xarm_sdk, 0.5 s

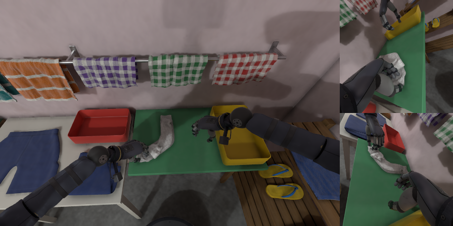R 497 -149 922, -1 0 -100, 54 84 0, 47, tips 15 16 125, 21 78 125, 4 78 125, -12 78 122, -28 81 109. L 435 133 840, 11 -16 -98, -58 79 -20, 24, tips 15 -27 124, 21 -66 126, 4 -66 126, -12 -67 121, -27 -69 109. Base. Head 0 50. Camera 127 0 1534, 64 0 -77, 0 -100 0
right.set_servo_cartesian([497.0, -148.5, 922.3, -179.9, -0.4, 147.6])
right.set_gripper_position(420)
right.move_thumb(15.1, 15.7, 124.6)
right.move_index(21.0, 78.0, 125.2)
right.move_middle(3.9, 78.2, 125.0)
right.move_ring(-12.3, 78.5, 121.7)
right.move_little(-27.7, 80.6, 109.4)
left.set_servo_cartesian([434.8, 133.2, 839.5, -168.7, -0.1, -143.9])
left.set_gripper_position(209)
left.move_thumb(15.0, -27.5, 124.2)
left.move_index(20.8, -66.0, 125.6)
left.move_middle(3.8, -66.1, 125.6)
left.move_ring(-12.2, -66.8, 121.5)
left.move_little(-27.4, -69.0, 109.4)
base.move(0.0, 0.0, 0.0)
head.move(0.0, 50.1)

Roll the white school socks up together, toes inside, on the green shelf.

right.move_thumb(15.0, 16.1, 124.6)
right.move_index(21.0, 78.2, 125.2)
right.move_middle(4.0, 78.9, 124.9)
right.move_ring(-12.3, 79.4, 121.7)
right.move_little(-27.7, 80.5, 109.4)
left.set_servo_cartesian([434.6, 132.2, 836.7, -168.7, -0.1, -143.9])
left.set_gripper_position(210)
left.move_thumb(15.2, -27.7, 124.6)
left.move_index(20.8, -65.7, 124.7)
left.move_middle(3.7, -66.3, 124.8)
left.move_ring(-12.3, -67.1, 121.5)
left.move_little(-27.4, -69.1, 109.3)
base.move(-0.1, 0.0, 0.0)
head.move(0.1, 50.1)
